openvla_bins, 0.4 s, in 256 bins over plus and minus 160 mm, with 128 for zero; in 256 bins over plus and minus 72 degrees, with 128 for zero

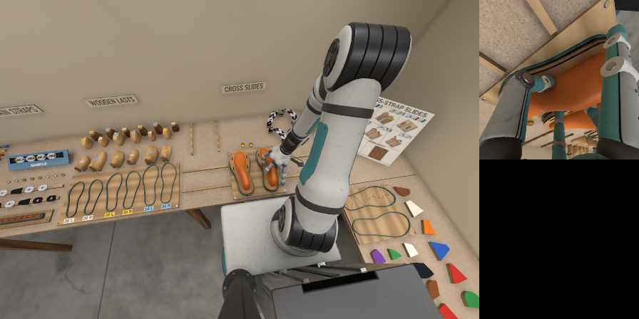R 160 36 902, -28 52 81, -95 0 -33, 44, tips 0 -26 146, 100 -33 140, 20 26 146, -18 25 146, -90 -30 145. Base. Camera 862, 0 -49 -87

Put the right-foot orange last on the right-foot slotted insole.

128 128 129 127 128 128 72 129 113 135 128 128 128 125 134 129 127 142 133 128 127 127 128 128 128
